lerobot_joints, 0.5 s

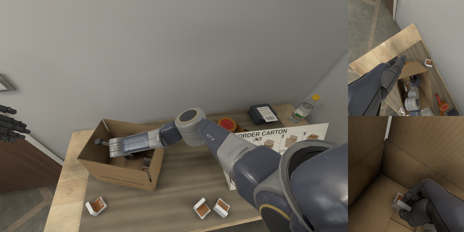R joints -11 61 -103 46 46 -61 113, 523 72 60, -11 21 -97, 84 -50 -21, 9, tips 15 34 124, 22 58 125, 4 58 125, -13 56 121, -27 56 109. L joints 53 78 -52 64 91 -105 96, 551 292 451, 3 -92 -39, -17 -39 91, 29, tips 55 -104 75, 27 -145 95, 4 -150 106, -18 -145 97, -40 -122 85. Torso joints 747. Base. Head -20 50. Camera 107 -24 803, 60 -22 -77, -34 -94 0
{"right_j1.pos": -11.3, "right_j2.pos": 60.6, "right_j3.pos": -102.7, "right_j4.pos": 46.1, "right_j5.pos": 45.6, "right_j6.pos": -61.1, "right_j7.pos": 112.9, "right_grip.pos": 10, "right_thumb_x.pos": 15.1, "right_thumb_y.pos": 33.9, "right_thumb_z.pos": 124.1, "right_index_x.pos": 21.6, "right_index_y.pos": 57.9, "right_index_z.pos": 125.5, "right_middle_x.pos": 4.5, "right_middle_y.pos": 58.4, "right_middle_z.pos": 124.8, "right_ring_x.pos": -12.8, "right_ring_y.pos": 55.8, "right_ring_z.pos": 121.3, "right_little_x.pos": -27.2, "right_little_y.pos": 55.5, "right_little_z.pos": 109.3, "left_j1.pos": 53.1, "left_j2.pos": 77.7, "left_j3.pos": -52.3, "left_j4.pos": 64.1, "left_j5.pos": 91.2, "left_j6.pos": -105.4, "left_j7.pos": 96.2, "left_grip.pos": 30, "left_thumb_x.pos": 55.0, "left_thumb_y.pos": -103.5, "left_thumb_z.pos": 74.8, "left_index_x.pos": 26.7, "left_index_y.pos": -145.1, "left_index_z.pos": 95.3, "left_middle_x.pos": 4.3, "left_middle_y.pos": -150.1, "left_middle_z.pos": 106.3, "left_ring_x.pos": -17.7, "left_ring_y.pos": -145.1, "left_ring_z.pos": 97.2, "left_little_x.pos": -40.3, "left_little_y.pos": -122.4, "left_little_z.pos": 85.1, "t1.pos": 746.5, "forward.pos": 0.0, "left.pos": 0.0, "turn_left.pos": 0.0, "pan.pos": -20.0, "tilt.pos": 50.0}

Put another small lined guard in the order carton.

{"right_j1.pos": -11.3, "right_j2.pos": 60.6, "right_j3.pos": -102.7, "right_j4.pos": 46.1, "right_j5.pos": 45.6, "right_j6.pos": -61.1, "right_j7.pos": 112.9, "right_grip.pos": 16, "right_thumb_x.pos": 15.1, "right_thumb_y.pos": 30.2, "right_thumb_z.pos": 124.4, "right_index_x.pos": 21.3, "right_index_y.pos": 61.5, "right_index_z.pos": 125.7, "right_middle_x.pos": 4.5, "right_middle_y.pos": 61.6, "right_middle_z.pos": 125.2, "right_ring_x.pos": -12.8, "right_ring_y.pos": 58.7, "right_ring_z.pos": 121.3, "right_little_x.pos": -27.2, "right_little_y.pos": 58.5, "right_little_z.pos": 109.4, "left_j1.pos": 53.1, "left_j2.pos": 77.7, "left_j3.pos": -52.3, "left_j4.pos": 64.1, "left_j5.pos": 91.2, "left_j6.pos": -105.4, "left_j7.pos": 96.2, "left_grip.pos": 30, "left_thumb_x.pos": 55.1, "left_thumb_y.pos": -103.5, "left_thumb_z.pos": 74.9, "left_index_x.pos": 26.6, "left_index_y.pos": -145.4, "left_index_z.pos": 94.8, "left_middle_x.pos": 4.3, "left_middle_y.pos": -153.1, "left_middle_z.pos": 102.2, "left_ring_x.pos": -17.6, "left_ring_y.pos": -145.2, "left_ring_z.pos": 97.1, "left_little_x.pos": -40.4, "left_little_y.pos": -122.4, "left_little_z.pos": 85.1, "t1.pos": 746.5, "forward.pos": 0.0, "left.pos": 0.1, "turn_left.pos": 0.0, "pan.pos": -20.2, "tilt.pos": 50.0}
